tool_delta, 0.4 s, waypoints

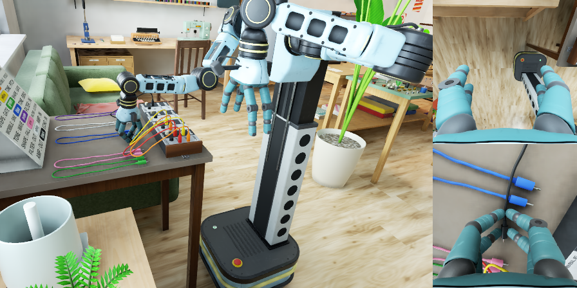R -302 509 1000, -7 99 8, 75 0 66, 0, tips 19 -7 132, 19 9 132, -19 11 130, -19 -13 130. L 82 234 598, 0 100 0, -43 0 90, 112, tips 19 66 131, 19 -66 131, -19 -66 131, -19 66 131. Base. Camera 525, 4 46 89, 100 -8 0

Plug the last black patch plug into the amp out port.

R502501478499501500499t500524485i500466476m500471484r500530483 L502500500 B500500500
